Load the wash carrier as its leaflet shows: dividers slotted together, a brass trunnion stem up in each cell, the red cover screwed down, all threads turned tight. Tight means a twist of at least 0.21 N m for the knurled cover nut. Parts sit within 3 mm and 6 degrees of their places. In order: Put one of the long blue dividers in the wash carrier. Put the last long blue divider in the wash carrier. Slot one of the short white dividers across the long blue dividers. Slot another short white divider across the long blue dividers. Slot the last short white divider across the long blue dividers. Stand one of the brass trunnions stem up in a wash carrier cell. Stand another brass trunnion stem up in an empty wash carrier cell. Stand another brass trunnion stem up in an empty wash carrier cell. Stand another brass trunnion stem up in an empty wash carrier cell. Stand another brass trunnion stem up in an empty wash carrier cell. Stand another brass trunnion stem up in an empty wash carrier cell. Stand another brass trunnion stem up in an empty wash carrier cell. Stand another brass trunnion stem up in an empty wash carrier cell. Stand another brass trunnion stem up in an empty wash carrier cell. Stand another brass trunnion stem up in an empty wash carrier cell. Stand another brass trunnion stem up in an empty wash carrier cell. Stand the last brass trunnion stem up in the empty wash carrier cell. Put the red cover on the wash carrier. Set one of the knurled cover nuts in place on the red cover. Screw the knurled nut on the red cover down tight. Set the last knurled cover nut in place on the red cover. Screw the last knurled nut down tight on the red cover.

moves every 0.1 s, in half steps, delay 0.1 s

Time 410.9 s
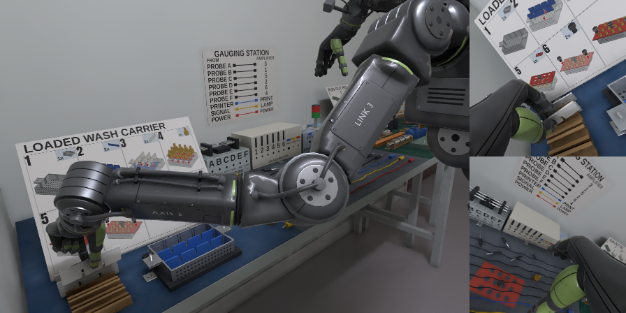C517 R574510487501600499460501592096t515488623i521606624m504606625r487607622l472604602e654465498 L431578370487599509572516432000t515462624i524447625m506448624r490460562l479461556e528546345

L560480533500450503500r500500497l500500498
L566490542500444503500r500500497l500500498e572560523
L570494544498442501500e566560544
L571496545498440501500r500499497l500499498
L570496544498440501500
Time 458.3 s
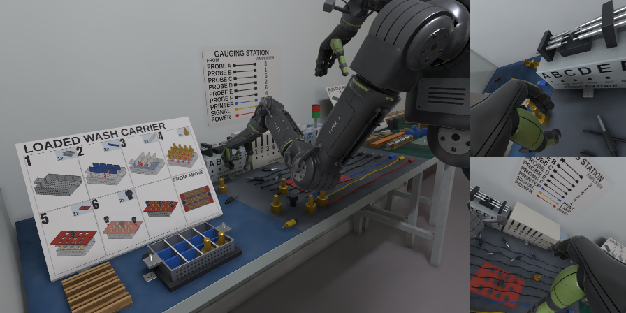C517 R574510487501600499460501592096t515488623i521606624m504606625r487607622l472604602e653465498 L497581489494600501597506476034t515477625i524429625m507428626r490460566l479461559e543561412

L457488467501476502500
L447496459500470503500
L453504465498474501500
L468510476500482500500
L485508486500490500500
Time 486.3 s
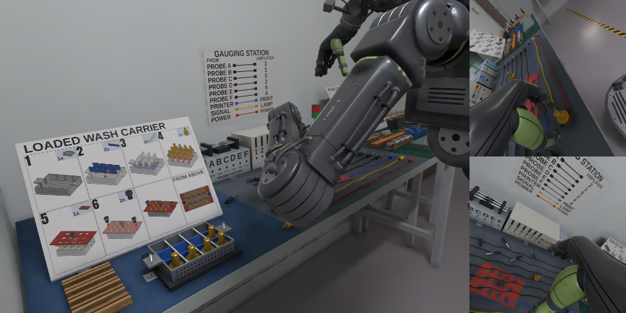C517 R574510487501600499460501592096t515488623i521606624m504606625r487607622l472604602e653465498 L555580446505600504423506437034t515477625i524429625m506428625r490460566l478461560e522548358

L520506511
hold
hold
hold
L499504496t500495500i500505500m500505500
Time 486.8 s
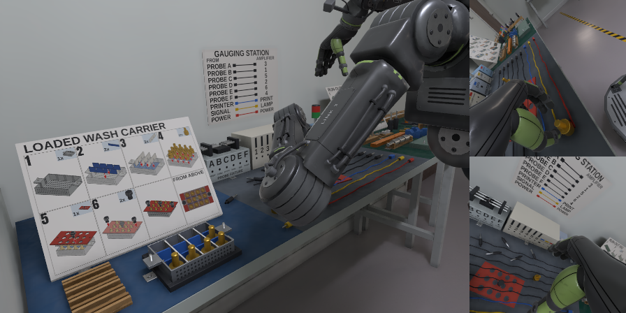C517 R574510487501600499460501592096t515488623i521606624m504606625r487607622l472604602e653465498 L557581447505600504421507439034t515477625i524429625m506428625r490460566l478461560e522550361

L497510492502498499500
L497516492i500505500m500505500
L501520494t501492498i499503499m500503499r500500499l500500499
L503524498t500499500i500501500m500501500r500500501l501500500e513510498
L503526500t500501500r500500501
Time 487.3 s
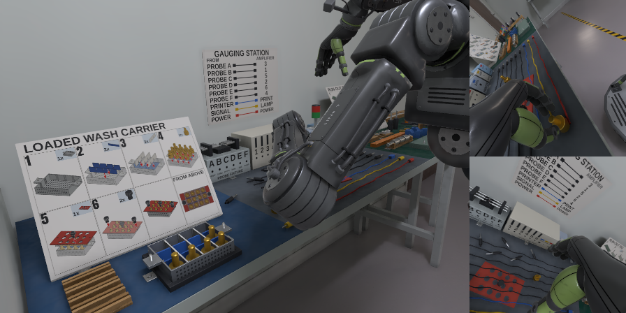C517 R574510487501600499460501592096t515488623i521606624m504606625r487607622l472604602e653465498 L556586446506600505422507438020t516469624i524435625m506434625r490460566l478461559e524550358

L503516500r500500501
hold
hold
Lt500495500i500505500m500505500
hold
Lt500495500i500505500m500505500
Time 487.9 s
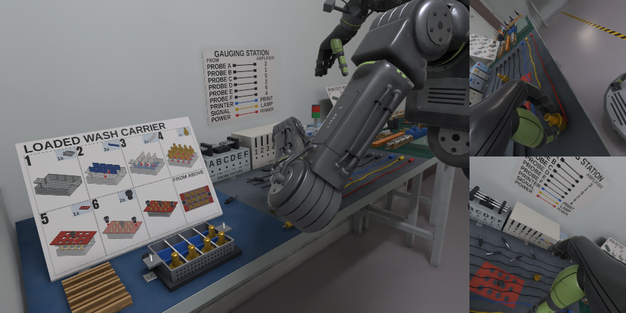C517 R574510487501600499460501592096t515488623i521606624m504606625r487607622l472604602e653465498 L556589446506600505422508438019t515470624i524436626m506436625r490460567l479461560e525551357

Lt500495500i500505500m500500499
Lt500496500i500505500m500499500
Lt500499500i499501500m500501500
Lt500495498i499502499m500505499r500500498l500500499
Lt501488495i498506497m500510497r500500497l500500497
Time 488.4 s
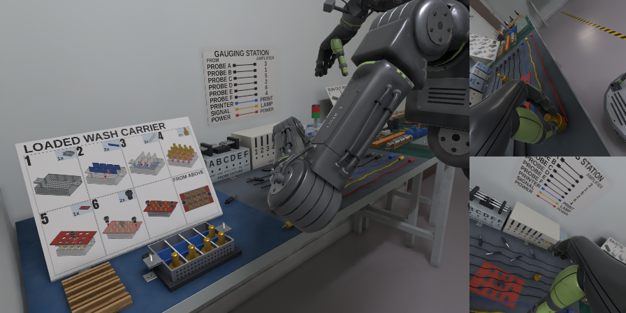C517 R574510487501600499460501592096t515488623i521606624m504606625r487607622l472604602e653465498 L556589446506600505422508438009t515464624i524442625m506438625r490460566l479461560e525551357

Lt501484494i499508497m500511496r500500497
Lr500500497l501500497
L502494499r500500497l501500498
L502476499r500500497l501500498
L502454499r500500497l500500498
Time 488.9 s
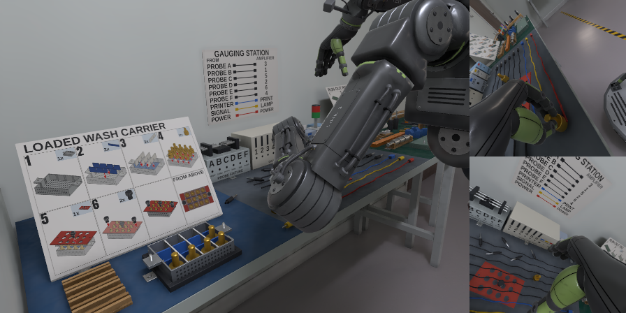C517 R574510487501600499460501592096t515488623i521606624m504606625r487607622l472604602e653465498 L556587446506600505422507438005t516462623i524445624m507440625r490460561l479461555e524551358

L498432497501496502500m499509496r500500497l500500498
L489420491500490500500
L467426477500484500500t501486495r500499498l500499498e480466475
L442442460500480500500e489458446
L427462451500480500500e502460430
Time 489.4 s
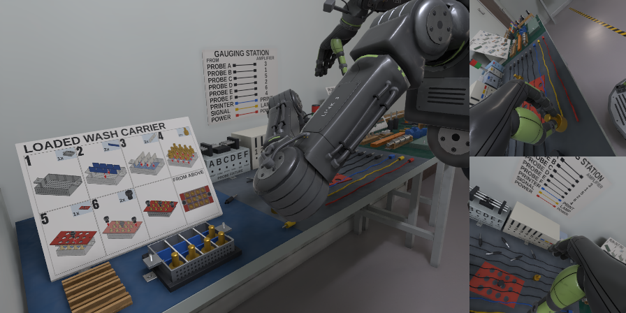C517 R574510487501600499460501592096t515488623i521606624m504606625r487607622l472604602e653465498 L548569441505600506429508430004t516462623i524445624m506440625r490460558l479460552e519542351

L419480447498480501500i499504499r499499498l500499499e521474429
L415492445498478501500
L416498447498478501500
L416500447498478501500r500498499l500499499
L415500445500478500500
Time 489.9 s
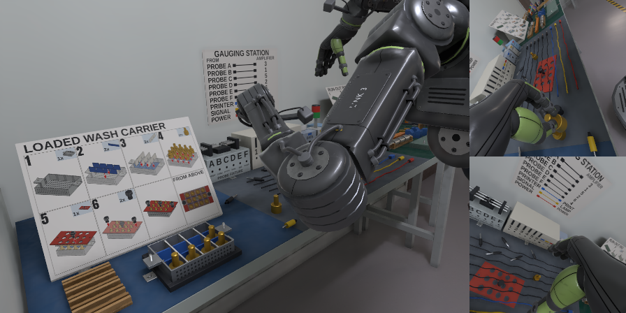C517 R574510487501600499460501592096t515488623i521606624m504606625r487607622l472604602e654465498 L525566427504600507445508417004t516462623i524445625m506440625r490458556l478459551e528538335

L415500445500478500500
L415500445498478501500
L413500446498478501500
L415500445498480501500
L415500445498478501500
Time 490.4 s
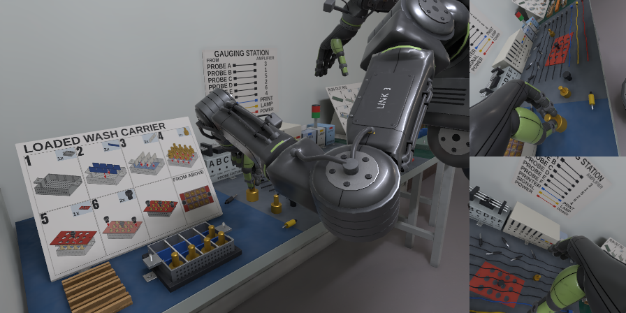C517 R574510487501600499460501592096t515488623i521606624m504606625r487607622l472604602e654465498 L501566412502600508463508407004t516462623i524445625m506440625r490457556l478458551e534538330

L415498445498478501500
L418500446498478501500
L419504447498478501500
L428520453498480501500
L444534462500482500500
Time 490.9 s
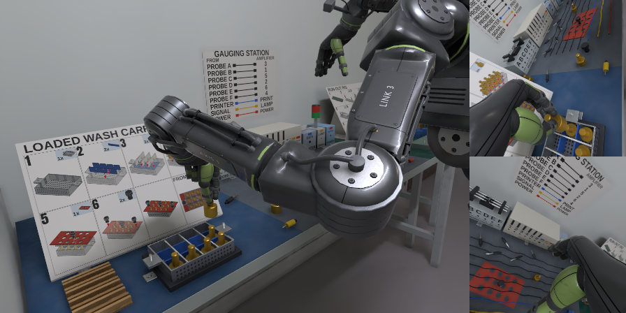C517 R574510487501600499460501592096t515488623i521606624m504606625r487607622l472604602e654465498 L479569397501600508483508402004t516462623i524445625m506440625r490457556l478458551e532537331

L468542479
L493542493500496503500
L502526499
L504506499
hold
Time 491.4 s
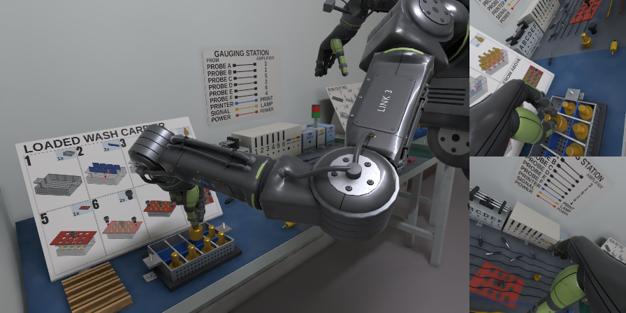C517 R574510487501600499460501592096t515488623i521606624m504606625r487607622l472604602e654465498 L474577394500600508488508401004t516462623i524445625m506440625r490457556l478458551e533539332

hold
L503498500
L504502502
L504512502503500500500
L504518499
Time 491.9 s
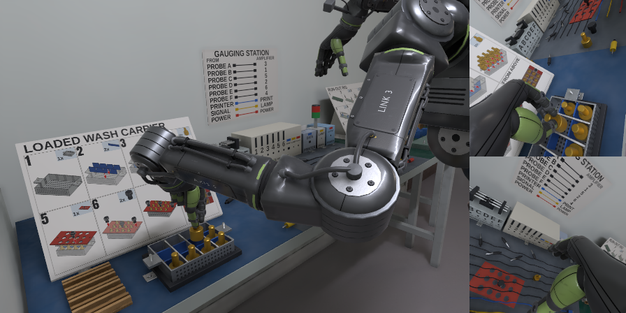C517 R574510487501600499460501592096t515488623i521606624m504606625r487607622l472604602e654465498 L474579395500600509488509401004t516462623i524445625m506440625r490457556l478458551e534540332

L504524499t500487495m499510495
L502526499
L502526499
L503522498
L504512499
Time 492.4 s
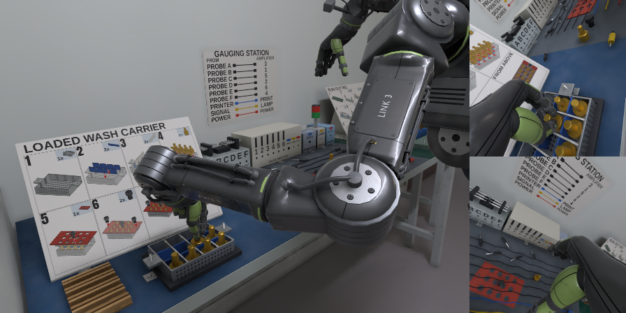C517 R574510487501600499460501592096t515488623i521606624m504606625r487607622l472604602e654465498 L474587395500600509488509401004t516461623i524445625m505441625r490457556l478458551e535542333

hold
hold
hold
L502498499t499493498i499502499m500505498
L502498499500498500500t500501500i500500501m500501500
Lt500502500i500498500m500498500
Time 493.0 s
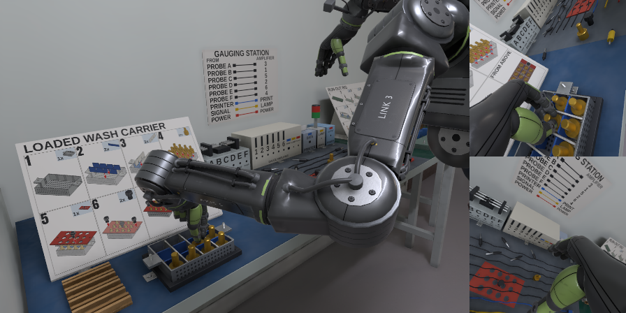C517 R574510487501600499460501592096t515488623i521606624m504606625r487607622l472604602e654465498 L474587395500600509488509401004t516462623i524445625m505440625r490457556l478458551e535543334

L502494499t500504500i500496500m500496500
L502476499t500511500i501486500m500489500r500501502l500501501
L504454502500502500500t499514501i501483500m501486500r500503503l501503503e490480490
L514440512t499511501i500487500m501492500r500502506l500501504
L526438526i499495500m501498500r500501504l500501503
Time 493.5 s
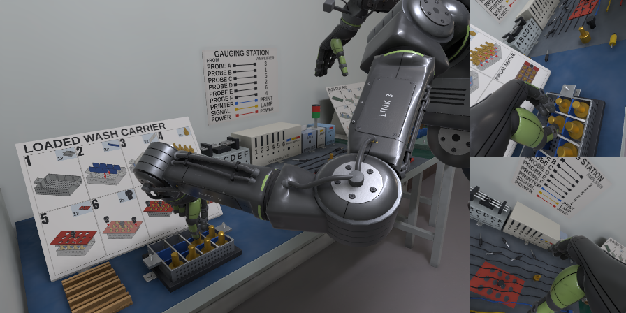C517 R574510487501600499460501592096t515488623i521606624m504606625r487607622l472604602e654465498 L475582395500600509488509401025t516472624i524433625m505430625r490458557l478459552e535541332

L546454548503502500500m500502500l500501506
L564476567r500499504
L570492575502502499500i500501500
L570496578503502498500
L570496578504502499500r500500502
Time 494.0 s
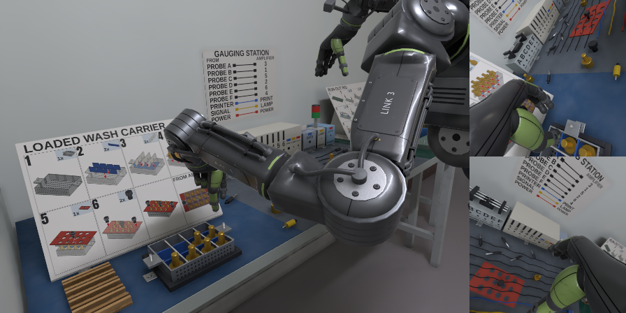C517 R574510487501600499460501592096t515488623i521606624m504606625r487607622l472604602e654465498 L487573409500600510487510401034t515477624i523428625m506428625r490459564l478461559e536541332

L571498577504502499500r500501501
L573498579504502499500l501500500
L571496577504502499500
L571496577504502499500
L571498577504502499500
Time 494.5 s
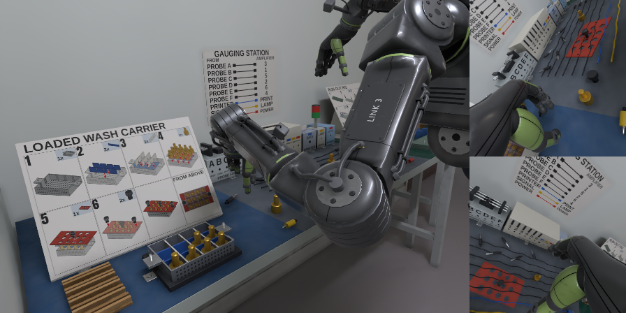C517 R574510487501600499460501592096t515488623i521606624m504606625r487607622l472604602e653465498 L508573434501599513485513402034t515477624i524429625m506429625r490460566l479461559e533546340

L571496577504502499500
L573496576503504500500
L571496577503504500500
L571498577504502499500
L571498577504502499500
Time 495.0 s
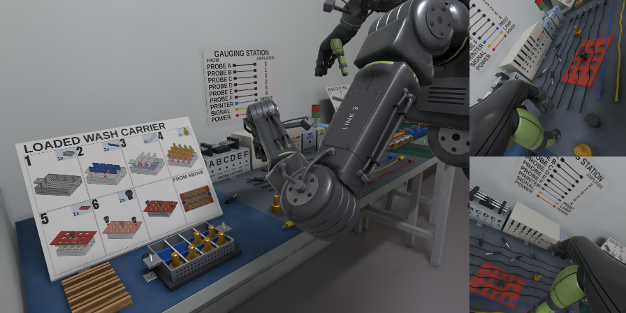C517 R574510487501600499460501592096t515488623i521606624m504606625r487607622l472604602e653465498 L527573456502599515482515403034t515477624i524429625m506429625r490460566l479461559e529553357

L573496576504502499500e518542585
L571496577504502499500e528540588
L571498577e532534587
L570496575504502499500e534526586
L573496576e537522584
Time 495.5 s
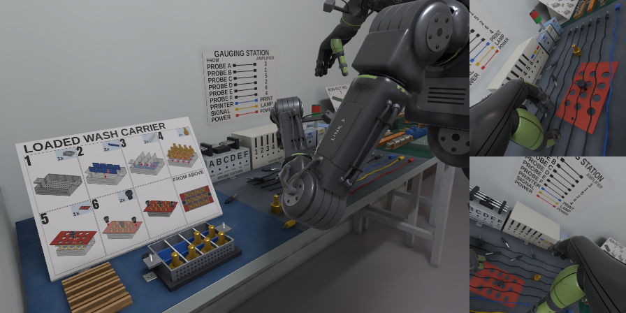C517 R574510487501600499460501592096t515488623i521606624m504606625r487607622l472604602e653465498 L546573478502598517481517403034t515477624i524429625m506429625r490460566l479461559e536563381

L573498576503502498500e542516583
L571498577504504499500e545510581
L571498577
L571496577504502499500
L572496574504502499500e517486573
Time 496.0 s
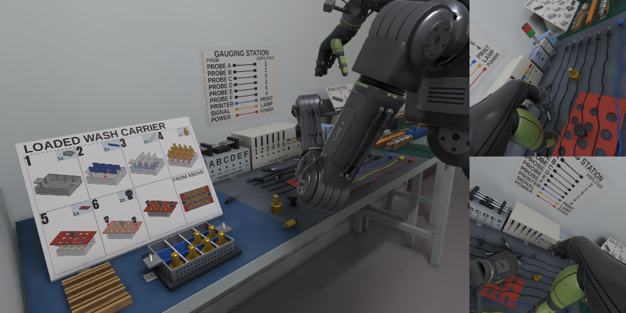C517 R574510487501600499460501592096t515488623i521606624m504606625r487607622l472604602e653465498 L565574500504598519478520404034t515477624i524429625m506429625r490460566l479461559e547565403

L573496576504502499500e491470575
L570498575504502499500e484460578
L569500574e489456579
L564506570503502498500e497458573
L555514561e518470556
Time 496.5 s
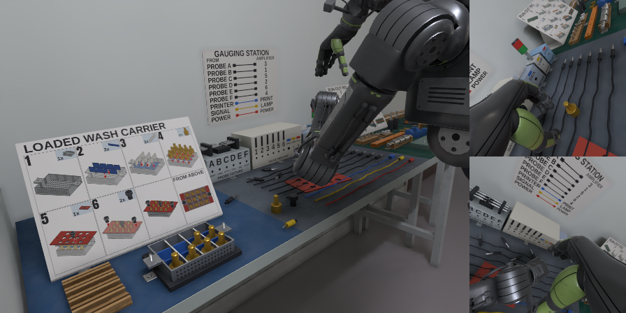C517 R574511487501600499460501592096t515488623i521606624m504606625r487607622l472604602e653465498 L582574519504598522477522405034t515477624i524429625m506429625r490460566l479461559e545557420

L535530536
L515538511
L502528499502500499500
hold
hold
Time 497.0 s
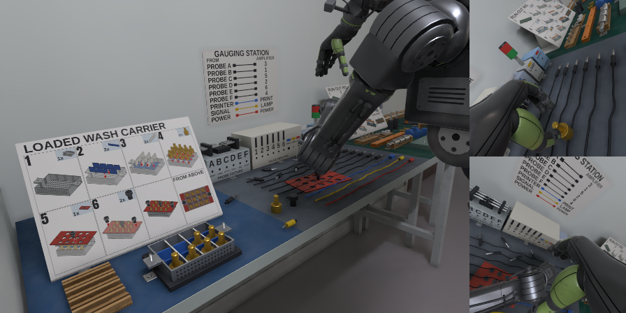C517 R574510487501600499460501592096t515488623i521606624m504606625r487607622l472604602e653465498 L590581529505597523476523406034t515477624i524429625m506429625r490460566l479461559e549555427

hold
L499492498500492500500
L497488500500482500500
L498490501501476502500
L497498502501472502500
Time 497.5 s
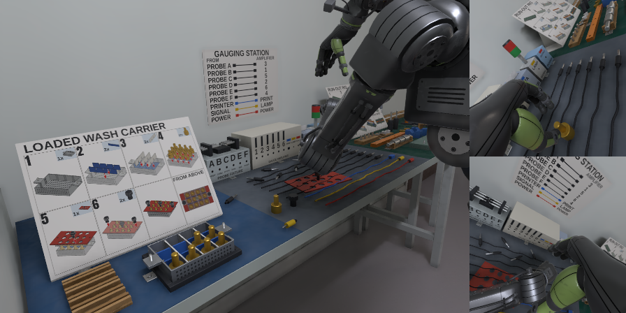C517 R574510487501600499460501592096t515488623i521606624m504606625r487607622l472604602e653465498 L589580529503597523485524404034t515477624i524429625m506429625r490460566l479461559e553556427

L498506501500476500500
L499512498500482500500
L500508497501490502500
hold
L502498499500500500500
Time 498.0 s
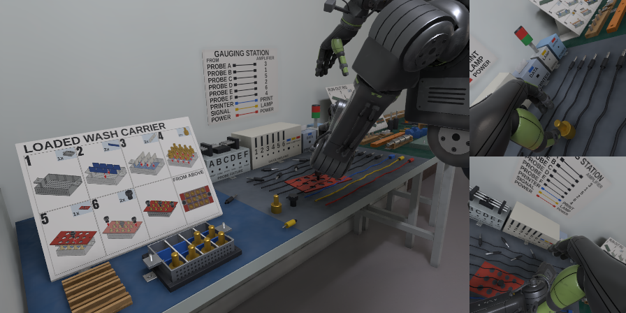C517 R574510487501600499460501592096t515488623i521606624m504606625r487607622l472604602e653465498 L589582529498597524501524403034t515477624i524429625m506429625r490460566l479461559e558558426

hold
B501500499
B506497494
B516493485
B528489475
B537485466
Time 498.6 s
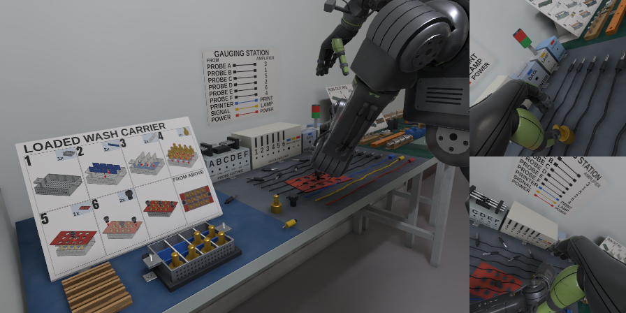C517 R576510490501600500462501592096t515488623i521606624m504606625r487607622l472604602e655465501 L591581532499597525498525403034t515477624i524429625m506429625r490460566l479461559e558558431

B543481459
B547479456
B547479456
B543481459
B537484464
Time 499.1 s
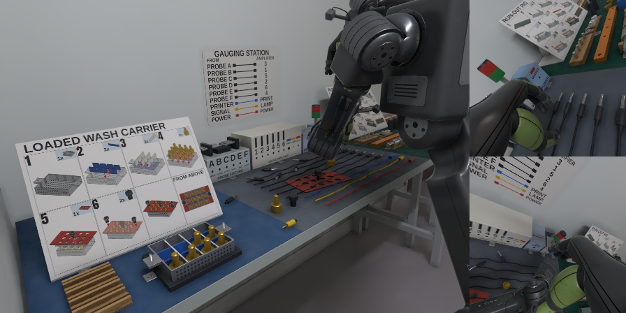C517 R594511528501600499478501597096t515488623i521606624m504606625r487607622l472604602e676465524 L616582566503597524482524405034t515477624i524429625m506429625r490460566l479461559e568558474

B529488473
B519492483
L495496493 B508497493
hold
hold
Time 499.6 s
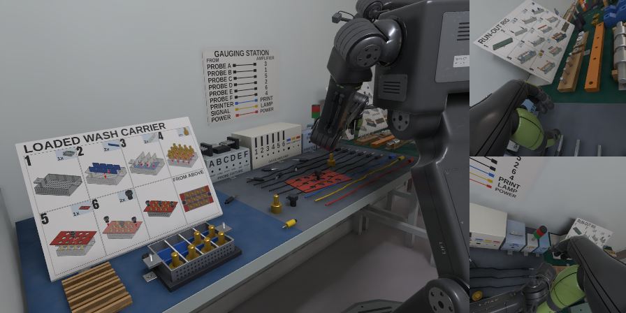C517 R604511542500600499485501599096t515488623i521606624m504606625r487607622l472604602e683464531 L629582578505597523475524406034t515477624i524429625m506429625r490460566l479461559e572558486

hold
hold
hold
hold
L500496497
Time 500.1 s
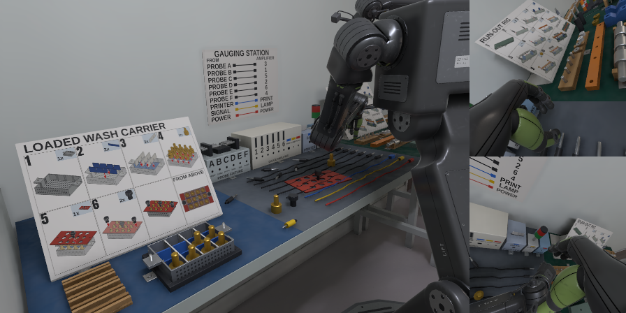C517 R604511542501600499485501599096t515488623i521606624m504606625r487607622l472604602e683465531 L628582578505597523475524406034t515477624i524429625m506429625r490460566l479461559e572558487

hold
hold
L489488491500494500500
L473482482500488500500
L451486469498478501500e470510482
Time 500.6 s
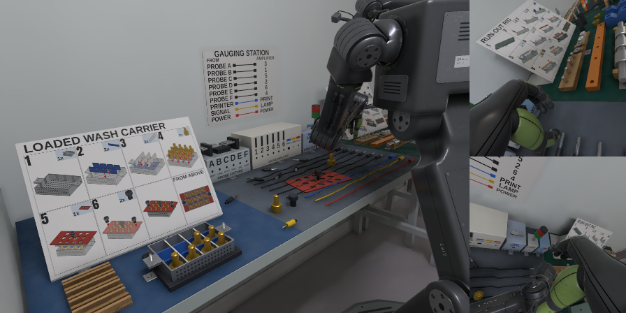C517 R604510541501600499485501599096t515488623i521606624m504606625r487607622l472604602e683465531 L627580577504597524478524405034t515477624i524429625m506429625r490460566l479461559e571559485

L430492456497470500500e454510476
L420496449497466500500
L418498446496464501500e479526449
L415500445496462501500
L416500447496462501500
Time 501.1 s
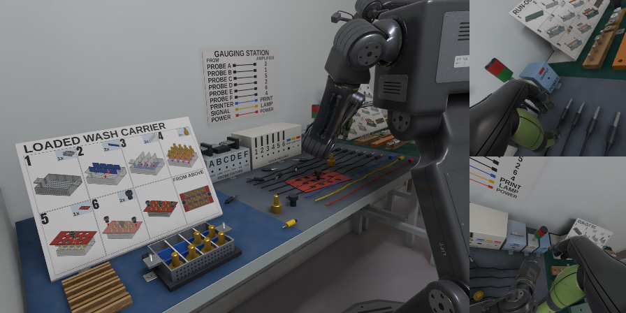C517 R603510541501600499485501599096t515488623i521606624m504606625r487607622l472604602e683465531 L607579564498598522507522403034t515477624i524429625m506429625r490460566l479461559e562564473

R502498499 L416498447497462502500
L415498445496462501500
L416500447497462500500
L413500446497462500500e476506458
L413498446497462500500e472502461
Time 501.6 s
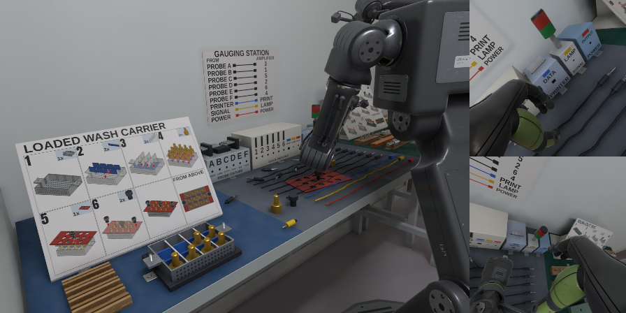C517 R604510541501600499485501599096t515488623i521606624m504606625r487607622l472604602e683465531 L584579549492598518540520411034t515477624i524429625m506429625r490460566l479461559e556568460

L413498446497462500500
L416500447496462501500
L416500447496462501500
L416498447497462500500
L416498447499462498500e477496465
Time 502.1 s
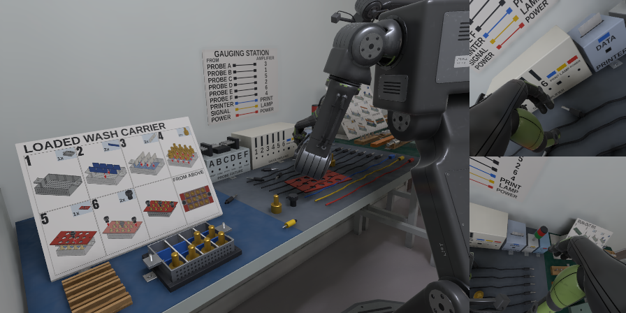C517 R603511541501600499485501599096t515488623i521606624m504606625r487607622l472604602e683465531 L560579534488599511570517430034t515477624i524429625m506429625r490460566l479461559e551568448

L416498447496462498500
L416498447496462498500
L414498448499464498500
L417498448499464498500
L416498447497462500500e482492471
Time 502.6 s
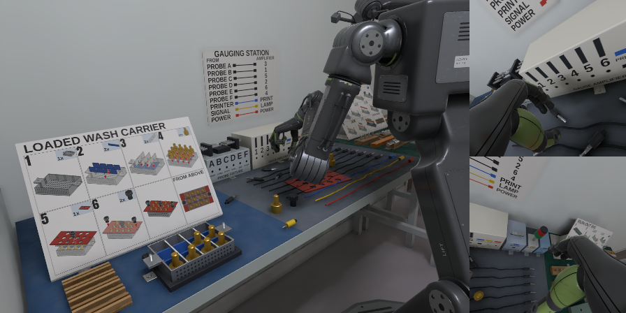C517 R603511541501600499485501599096t515488623i521606624m504606625r487607622l472604602e683465531 L536579519488599506590514458034t515477624i524429625m506429625r490460566l479461559e546567438

L416498447497462500500e482490474
L416498447499462498500e486492476
L416498447499462498500e488494479
L416498447499464498500e488494484
L416498447499462498500e490494485
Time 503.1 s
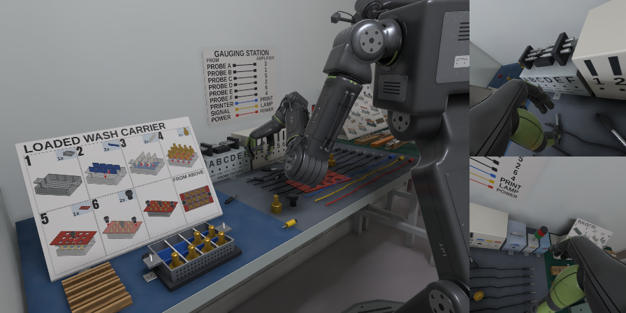C517 R603511541501600499485501599096t515488623i521606624m504606625r487607622l472604602e683465531 L513579505489599501599511493034t515477624i524429625m506429625r490460566l479461559e542565431

L416498447500462500500e489492491
L416496447500462500500e487492495
L416496447499464498500e484492499
L416496447500464497500e482492503
L419498447502464499500e482492505
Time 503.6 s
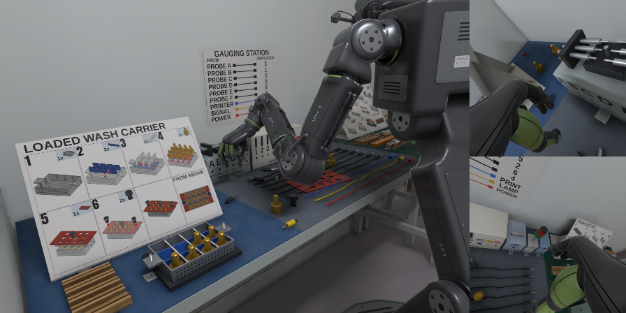C517 R603510541501600499485501599096t515488623i521606624m504606625r487607622l472604602e683465531 L489579490492600497596508528034t515477624i524429625m506429625r490460566l479461559e538562430

L427500451500466500500e481492508
L445504463500474500500
L466508475500484500500
L484506487
L497500495500498503500
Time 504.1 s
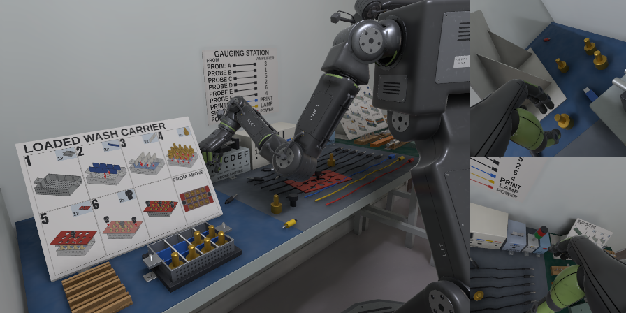C517 R603510541501600499485501599096t515488623i521606624m504606625r487607622l472604602e683465531 L473580479495600497586506550034t515477624i524429625m506429625r490460566l479461559e535561431

hold
hold
L501514504500500500500t500495500i500504500m500505500
L499530506
L501534504i500504500m500505500
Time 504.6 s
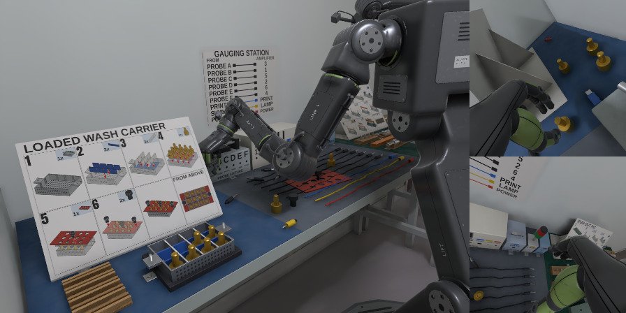C517 R603510541501600499485501599096t515488623i521606624m504606625r487607622l472604602e683465531 L473582480494600496586507550032t515477625i524430625m506429625r490460566l479461559e536561432

L501528502t500497499i500501500m500501499
L502514499t501489497i500504499m500505498r500500498l500499499
Lt500497499i500501500m500502500r500500501l500499500
Lt501493498i500503499m500504499r500500498l500500499
Lt499506502i500499501m500498501r500500501l500500501
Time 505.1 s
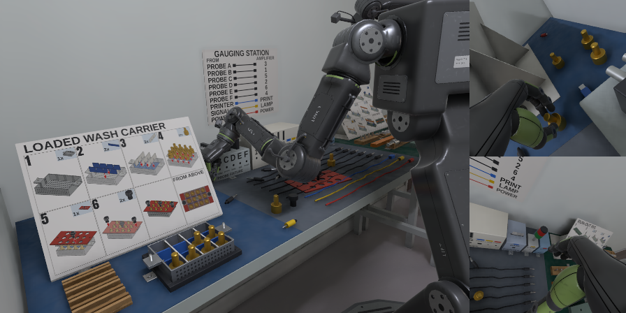C517 R603510541501600499485501599096t515488623i521606624m504606625r487607622l472604602e683465531 L472588480494600496586507550015t516466623i524435624m506437624r490460565l479461559e538562432

Lt499501502i500503501m500503501
Li500502501
Lt500496500i500505500m500504500
Lt500494500i500506500m500500499
Lm500499500
Lt500499500i500501500m500501500
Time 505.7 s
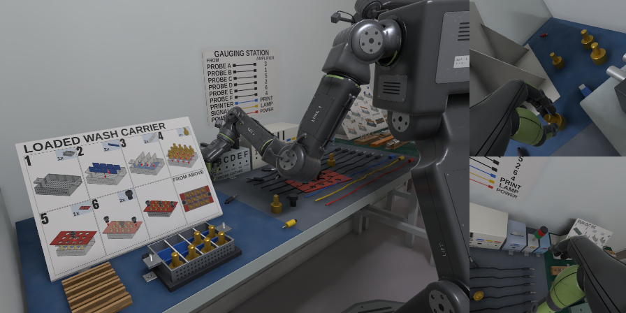C517 R603510541501600499485501599096t515488623i521606624m504606625r487607622l472604602e683465531 L472588480494600496586507550011t515465625i524441626m506438625r490460566l478461560e538562432

Lt501495498i499501499m500505499r500500499l500500499
Lt501490496i499504498m500508498r500500497l501500497
L502494499t501491496
L502476499t500491497i500505499m500507498r500500497
L503452498m500507497r500500497l501500498
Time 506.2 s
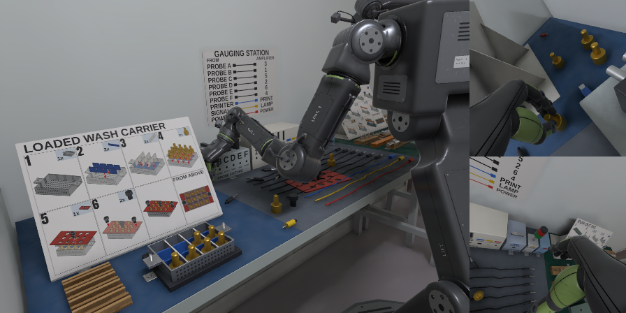C517 R603511541501600499485501599096t515488623i521606624m504606625r487607622l472604602e683465531 L473588480494600496586507550006t516462623i523443625m506440626r490460563l479461557e537562432

L508430490500504500500t500490497m500508497l500500498e477484495
L517418478500510500500m500507497r500500497l500500498e478482479
L535430456500514500500t500488496i499503498m499508496r500500497l500500498e499492457
L553452433500516500500t501487495i499504498l500499498e535512446
L564474421500518500500t501486495m499509496r500499497l500499498e563520433
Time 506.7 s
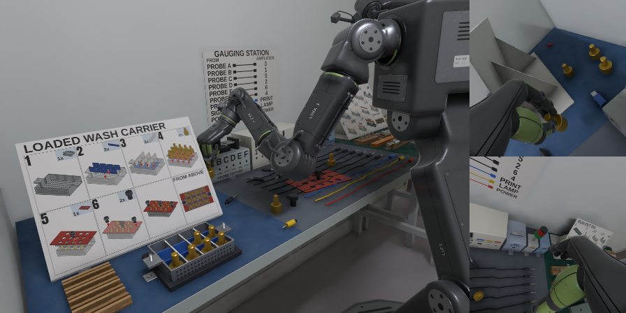C517 R603511541501600499485501599096t515488623i521606624m504606625r487607622l472604602e683465531 L478571474494600497590507543005t516462624i524444625m506440625r490460559l479460554e538561424

L564490418500518500500i499505498m500509496l500499498e573510419
L557498411499518498500t500486495e576498407
L544500406499516498500e583486402
L523500401500516500500r499499499l500499499e582470401
L506498398500516500500e571444389
